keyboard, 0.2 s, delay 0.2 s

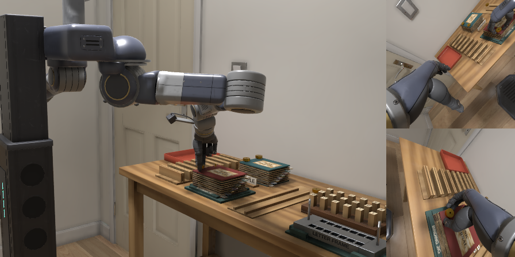R 30 368 1367, 1 100 -1, 8 1 100, 28, tips 15 25 124, 24 68 126, 6 68 125, -10 41 61, -21 40 56. L -266 184 1586, -10 99 -7, -92 -12 -37, 96, tips 15 12 123, 21 -106 124, 4 -106 125, -13 -107 122, -28 -104 102. Base. Camera 443, 0 18 98, 100 -2 0

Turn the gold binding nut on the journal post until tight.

R> w1 q14 little 0 -1 1
